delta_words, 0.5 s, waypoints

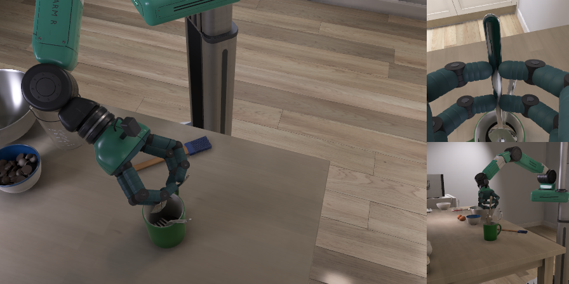R -60 562 354, 75 54 -39, -48 4 -88, 5, tips 18 -12 130, 18 9 130, -18 8 130, -18 -9 130. Camera 763, 0 78 63, 100 0 0

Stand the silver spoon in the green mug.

R left 7 down 60 away 2 tipaway 0 close 5t500502499i500498499m500497498r500505496
